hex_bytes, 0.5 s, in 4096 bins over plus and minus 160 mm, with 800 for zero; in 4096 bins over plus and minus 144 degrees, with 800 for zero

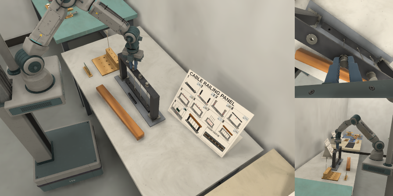R -81 978 1038, -1 100 0, 94 0 -34, 16. Base. Camera 1220, 0 77 63, 100 0 0

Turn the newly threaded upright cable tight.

7FB7EF8027FF802B35EE8800800800
